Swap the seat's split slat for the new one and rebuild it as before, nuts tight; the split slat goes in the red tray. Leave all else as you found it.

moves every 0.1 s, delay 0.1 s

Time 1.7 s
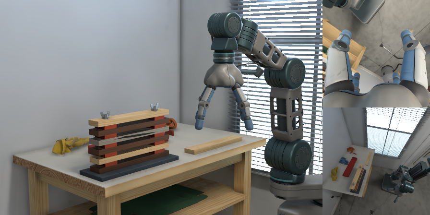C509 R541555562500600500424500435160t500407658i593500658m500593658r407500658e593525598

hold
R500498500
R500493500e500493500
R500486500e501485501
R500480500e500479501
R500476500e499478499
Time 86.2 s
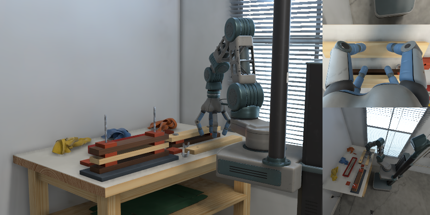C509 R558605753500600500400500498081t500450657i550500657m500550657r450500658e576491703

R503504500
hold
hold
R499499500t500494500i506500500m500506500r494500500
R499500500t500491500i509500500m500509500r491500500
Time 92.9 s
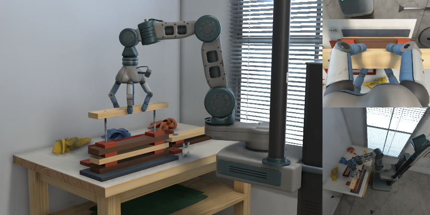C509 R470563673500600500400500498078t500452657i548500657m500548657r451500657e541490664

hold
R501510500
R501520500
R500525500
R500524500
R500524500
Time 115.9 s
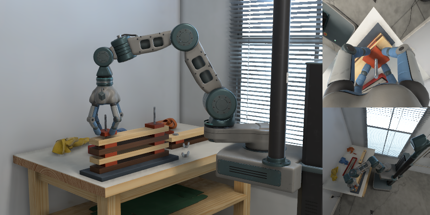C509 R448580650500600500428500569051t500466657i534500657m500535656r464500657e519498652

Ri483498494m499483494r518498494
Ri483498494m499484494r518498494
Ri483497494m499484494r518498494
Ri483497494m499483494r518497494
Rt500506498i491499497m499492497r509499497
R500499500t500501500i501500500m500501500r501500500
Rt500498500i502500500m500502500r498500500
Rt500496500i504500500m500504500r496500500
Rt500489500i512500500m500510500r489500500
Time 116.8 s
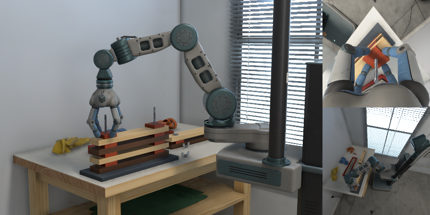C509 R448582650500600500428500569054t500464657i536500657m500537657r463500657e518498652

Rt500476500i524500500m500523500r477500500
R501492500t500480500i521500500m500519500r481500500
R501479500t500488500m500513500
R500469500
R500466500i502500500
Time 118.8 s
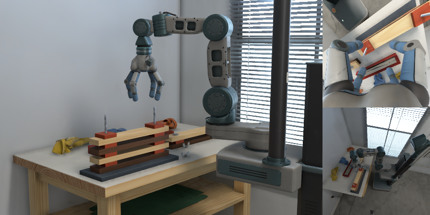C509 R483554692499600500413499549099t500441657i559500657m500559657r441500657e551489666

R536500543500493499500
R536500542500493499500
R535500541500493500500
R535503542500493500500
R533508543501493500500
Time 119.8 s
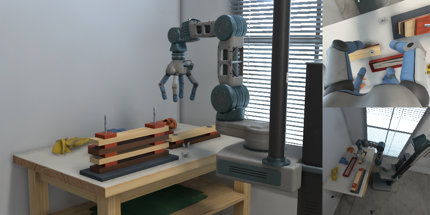C509 R518563739500600499402500522099t500441657i559500657m500559657r441500657e564489684

R518534538501493500500
R518534539501493500500
R519534539501493500500
R519535539501493500500
R518534539501493500500
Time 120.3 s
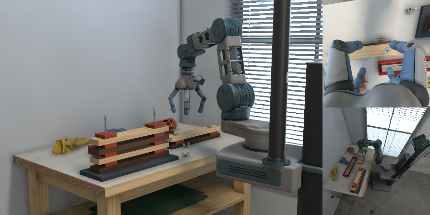C509 R529581760500600499400500508099t500441657i559500657m500559657r441500657e563491701

R515532534501494500500
R511529525501495500500
R506520514
R501509505501499500500
hold
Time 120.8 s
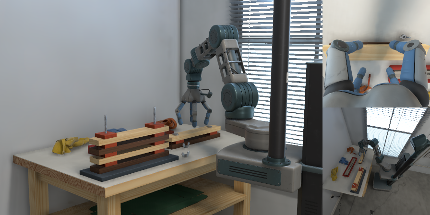C509 R537597775500600499400500498099t500441657i559500657m500559657r441500657e562497718

hold
hold
R500500500
R500502500
R500512500
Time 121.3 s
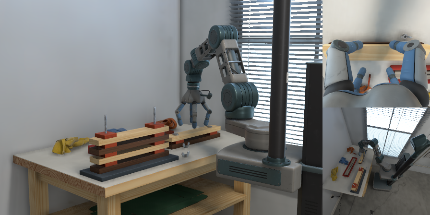C509 R536597776500600500400500498099t500441657i559500657m500559657r441500657e562497718

R500524501
R499530500
R500531500
R500529500
R500525500
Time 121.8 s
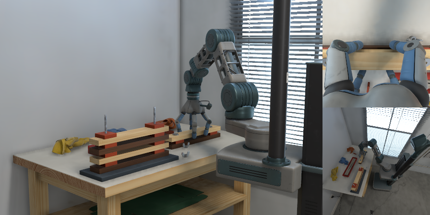C509 R536611776500600500400500498099t500441657i559500657m500559657r441500657e560501723

R500515500
hold
hold
hold
Rt500506500i494500500m500494500r506500500
Rt500512500i488500500m500488500r512500500
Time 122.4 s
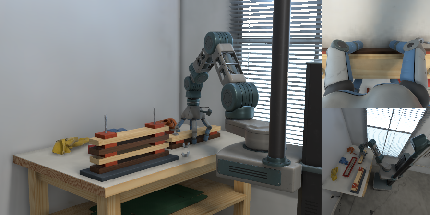C509 R536616776500600500400500498099t500441657i559500657m500559657r441500657e558504726

Rt500512500i488500500m500488500r512500500
Rt500511500i488500500m500488500r512500500
Rt500503499i494500499m500494499r506500499
Rt500512497i481500496m500480496r519500496
Rt500521494i468500490m500467490r532500490
Rt500523493i465500488m500465488r535500488
R500497500
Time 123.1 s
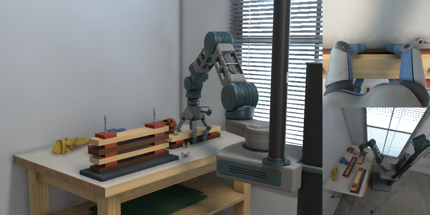C509 R536616776500600500400500498078t500451657i549500657m500548657r451500657e558504726

R500487500r533500489
R499474498i467500489
R498462492
R496453485
R495449481
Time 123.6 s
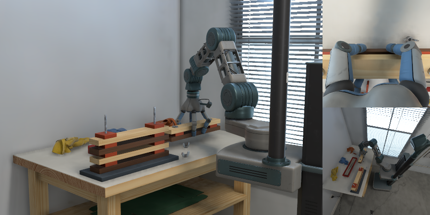C509 R536605774500600500400500498078t500452656i549500657m500548657r452500657e560500721

R495449478500500500500
R495449477
R494448477
R494449477
R494450477
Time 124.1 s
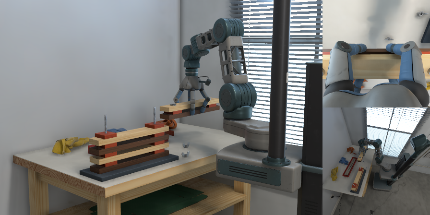C509 R533577762500600501400500498078t500452656i549500657m500548657r452500657e565491702

R491452474
R486456469
R479465463
R474475460
R469486458
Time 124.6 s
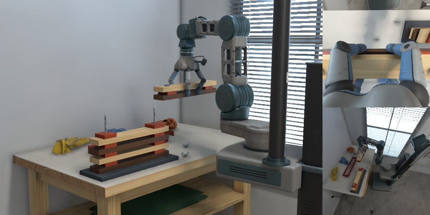C509 R525556745500600501400500498078t500452656i549500657m500548657r452500657e568489688

R467494457
R466498456
R466498457
R467498457
R467498457
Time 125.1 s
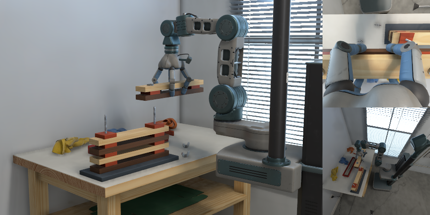C509 R508554722500600500400500499078t500452656i549500657m500548657r452500657e565489678

R466498457
R466498458
R467499458
R467499457
R466498457
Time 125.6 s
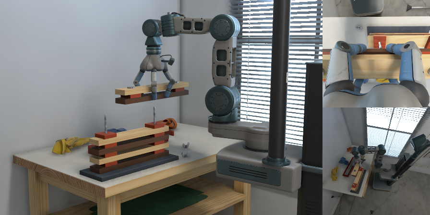C509 R490554699500600500400500499078t500452656i549500657m500548657r452500657e557489672

R466498458
R467499458
R469501460
R477509470
R487516483
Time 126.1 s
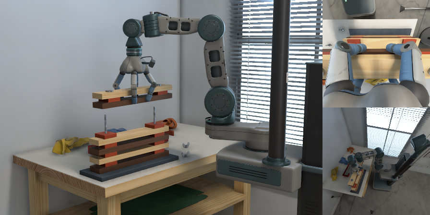C509 R472555676501600500400501498078t500452656i549500657m500548657r452500657e544490665

R495512494
hold
hold
hold
R501498501
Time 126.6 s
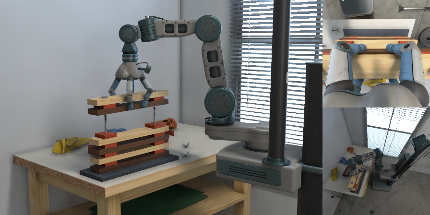C509 R470559673500600500400500498078t500452656i549500657m500548657r452500657e541490664

hold
hold
R501499501
R501501501
R501503500
R501504500
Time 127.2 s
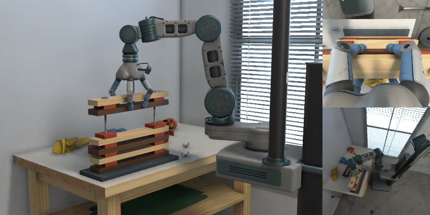C509 R470560673500600500400500498078t500452656i549500657m500548657r452500657e542490664

R501504500
R501504500
R500502500
hold
hold
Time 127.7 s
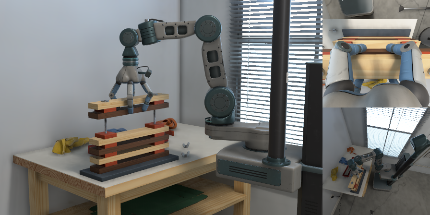C509 R470563673500600500400500498078t500452656i549500657m500548657r452500657e541490664

R501498500t500521495i467499489r533499489
R501499500
R501506500
R500514500
R500517500
R500517500
R501517500
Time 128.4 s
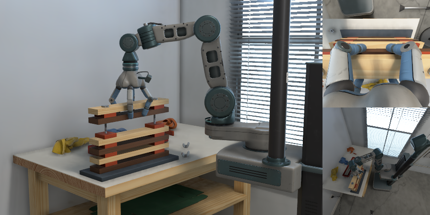C509 R470569673500600500400500498078t500452657i549500657m500548657r452500657e540490664

R501517500
R501515500
R500511500
R500504500
hold
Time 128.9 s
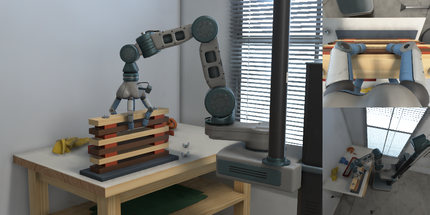C509 R470578673500600500400500498078t500452657i549500657m500548657r452500657e538491665

hold
R501500500t500516497i474499493m500474492r526499493
R501499500t500505499i491500498m500491498r509500498
Rt500499500i501500500m500501500r499500500
R500499500t500497500i503500500m500503500r497500500
Rt500495500i505500500m500505500r495500500
R500497500t500491500i509500500m500509500r491500500
R500484500t500491500i509500500m500509500r491500500
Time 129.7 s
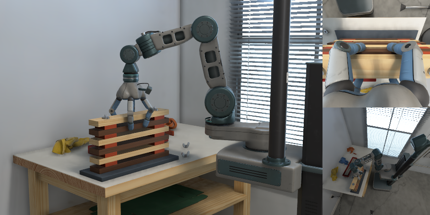C509 R470578673500600500400500498085t500448657i552500657m500552657r448500657e538491665

R500469500t500495500i505500500m500505500r495500500
R501460500t500500501i501500500r499500500
R500459500
R500463500m500499500
R500469500
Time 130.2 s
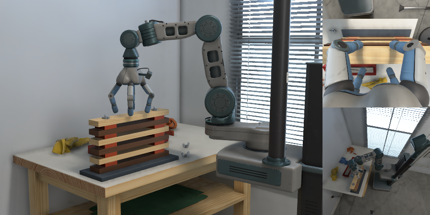C509 R470562673500600500400500498099t500441658i559500657m500559657r441500657e542490664

R500482500
hold
hold
hold
R510500513t500506500i494500500m500494500r506500500
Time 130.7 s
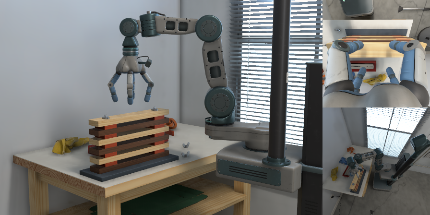C509 R470554673500600500400500498098t500442658i559500657m500559657r441500657e542490664

R521499527t500512500i488500500m500488500r512500500
R528499537t500512500i488500500m500488500r512500500
R531500540t500512500i488500500m500488500r512500500
R532500540t500513500i488500500m500488500r512500500
R532500541t500513500i488500500m500488500r512500500
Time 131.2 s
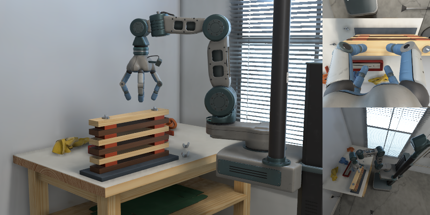C509 R481554687500600500400500498073t500455658i547500658m500547657r453500657e551489668

R532501541t500513500i488500500m500488500r512500500
R531503541t500513500i488500500m500488500r512500500
R531507540t500506500i488500500m500488500r512500500
R531512539t500502499i498500499m500498499r502500499
R530518538t500508497i490500497m500491497r510500497e509500507
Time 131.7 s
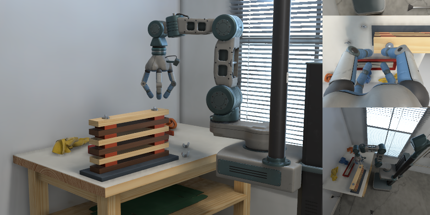C509 R498555710500600500400500498036t500474658i530500658m500529657r470500658e561489674

R528523537t500502500i496500500m500497500r504500500
R526527534t500505498i491500497m500491497r509500497
R526530533t500509496i484500493m500484493r516500493
R526531532t500498501i501500501m500501501r499500501
R525531532
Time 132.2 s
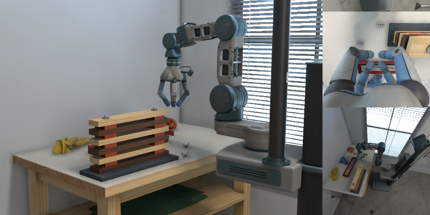C509 R513569729500600500400500498019t500481655i519500654m500519654r481500654e564489681

R525531532m500509505
R524530531
R518527524
R512523515
R505513507
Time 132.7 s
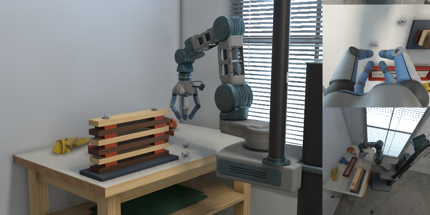C509 R525585746500600499400500498029t500476658i523500657m500524657r477500657e564490693

hold
hold
R500500499
R500502499
R500513500
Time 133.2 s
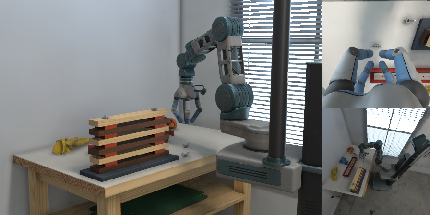C509 R527589748500600500400500498029t500476658i523500657m500524657r477500657e563490695

R499526500
R499535501
R499537500
R499535500
R499533500
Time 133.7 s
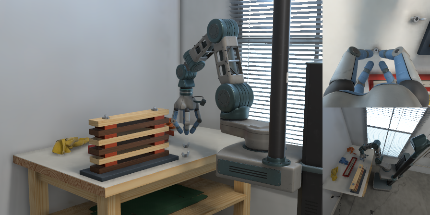C509 R526603748500600500400500498029t500476658i523500657m500524657r477500657e558492701

R500529501
R500524500
R501514500
hold
hold
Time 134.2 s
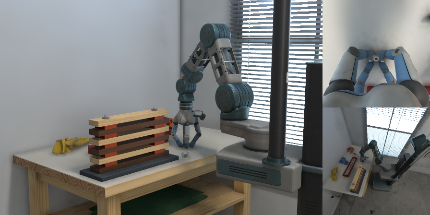C509 R526617748500600500400500498029t500476658i523500657m500524657r477500657e553496710

hold
Rt500505500i496500500m500495500r504500500
hold
Rt500505500i496500500m500495500r504500500
Rt500505500i496500500m500495500r504500500
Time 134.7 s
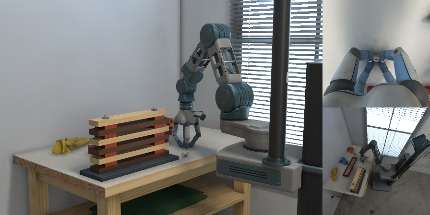C509 R527617748500600500400500498021t500480658i521500657m500520658r480500657e553496710

Rt500505500i496500500m500495500r504500500
Rt500505500i496500500m500495500r504500500
Rt500501499i496500500m500499499r504500500
Rt500500499i501500500m500500499r502500500
Rt500505498i496500498m500493497r504500498
Rt500508497i491500495m500488495r508500495
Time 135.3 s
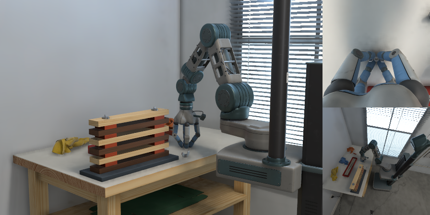C509 R526616748500600500400500498015t500483658i517500658m500518658r484500658e553496709

Rt500510496i487500494m500485494r511500494
Rm500486493
hold
hold
R499488499
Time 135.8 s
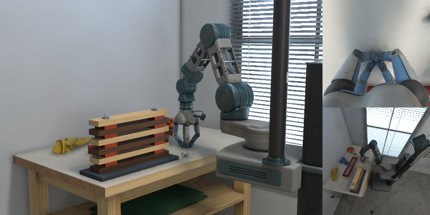C509 R526616748500600500400500498012t500485658i516500657m500516658r485500657e553496710

R498475498
R493465492500498500500
R488461485500497500500
R484458480500496500500
R482456477500495500500
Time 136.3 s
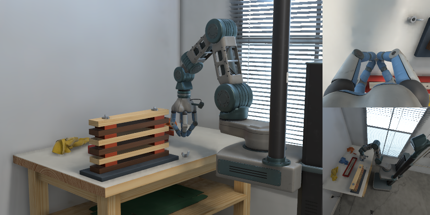C509 R523601743500600501400500495012t500485658i516500657m500516658r485500657e557492699

R481456477499494500500
R480456477499494500500
R481456477499494499500
R481456476500495499500
R480457476500495500500
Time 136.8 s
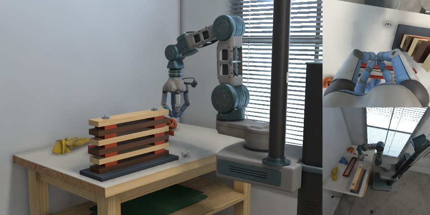C509 R513576731500600501401500485012t500485658i516500657m500516658r485500657e563489684

R479458475499494500500
R476462472499494500500
R472469468499494500500
R469477464500494500500
R468485461500494500500
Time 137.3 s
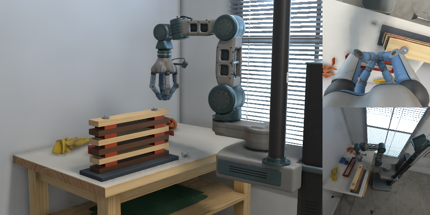C509 R500557715500600501403500475012t500485658i516500657m500516658r485500657e562489677

R467493459499494500500
R466498459499494500500
R466500460500494500500
R466500459500495500500
R466500459500495500500
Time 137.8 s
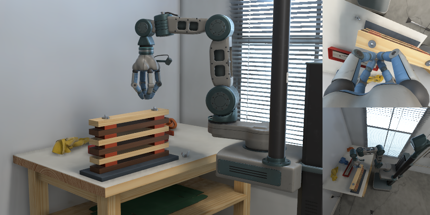C509 R482554693500600500407500464012t500485658i516500657m500516658r485500657e553489672

R466500459500495500500
R466500459500494501500
R467500459500494501500
R467500459500495501500
R466500460499495500500
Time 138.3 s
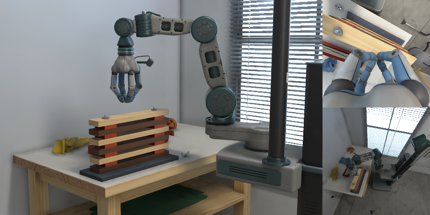C509 R464554670500600501411501455012t500485658i516500657m500516658r485500657e538491665

R466501460499495500500
R469503463500495501500
R478511472500496501500
R487518484
R494514495500499501500
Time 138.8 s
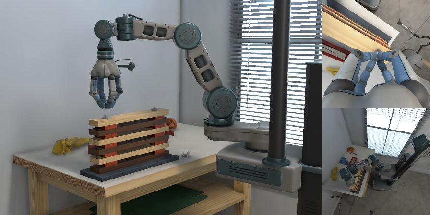C509 R449557651501600500415501448012t500485658i516500657m500516658r485500657e521497657

hold
hold
hold
R501501501
R501503501
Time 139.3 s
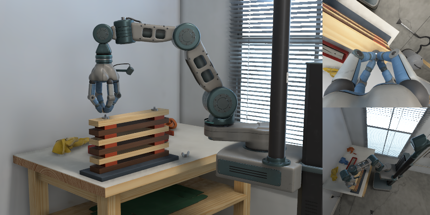C509 R448560650500600500415500447012t500485658i516500657m500516658r485500657e520497656

R501504501
R501505501
R500505500
R500504500
R500503500
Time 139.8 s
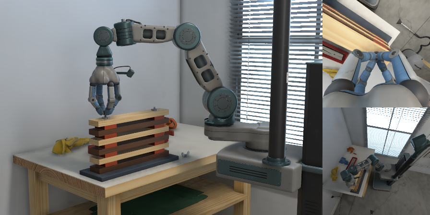C509 R448562651500600500415500447012t500485658i516500657m500516658r485500657e521497656

R500501501
hold
hold
R500501501500522500500
R500501501500544500500
R500501501500552500500t500508496i488501493m501486493
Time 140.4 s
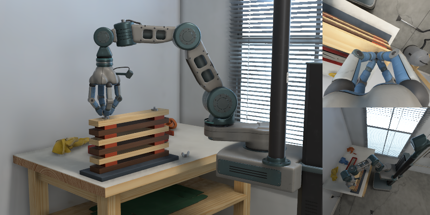C509 R448562651500600500406500467012t500485658i516500657m500516658r485500656e521497656

R500501501500553500500
R500501501500553500500
R500501501500553500500
R500500501500553500500
R500500501500550500500
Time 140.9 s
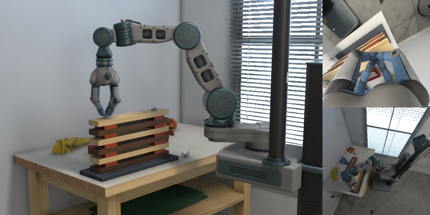C509 R448562650500600500420500560012t500485658i516500657m500516658r485500656e521496652

R500501501500532500500
hold
Ri488501494m501486493r509501496
hold
Rt500506497i491501496m501490495r507501497
R500500501t500502499i497500499m500496499r502500499
R500499501t500499500i501500500m500501500r499500500
Rt500497500i503500500m500503500r497500500
R500500501t500495500i505500500m500505500r495500500
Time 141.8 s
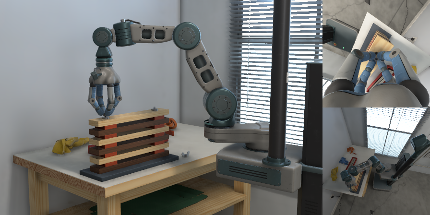C509 R448562651500600500447500585014t500484658i517500657m500516658r484500657e520496651

R500500501t500485499i518500500m500517499r482500500
R499500500t500477499i524500500m500524500r476500501
R492498494t500480499i519500500m500520499
R486496487500499500500t500489500i510500500
R491498476500492500500
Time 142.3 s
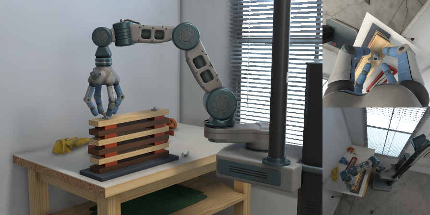C509 R447562650500600500447500585057t500462657i538500657m500537658r463500658e519497650

R499500468500485500500m500501500
R491499471500481501500
R478500482500480501500
R475501502500481500500r504500499
R483501519500481500500r506500499e483513505
